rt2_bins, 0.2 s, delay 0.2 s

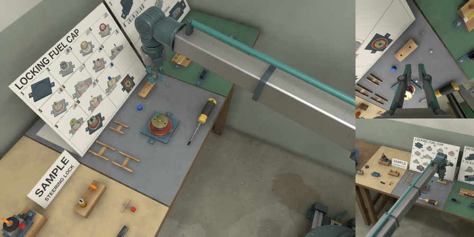R 809 -549 84, 0 0 -100, -92 -39 0, 17. Base. Camera 748 157 828, -2 -58 -81, -100 2 1

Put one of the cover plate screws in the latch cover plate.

0 129 121 112 127 128 120 210 128 128 128
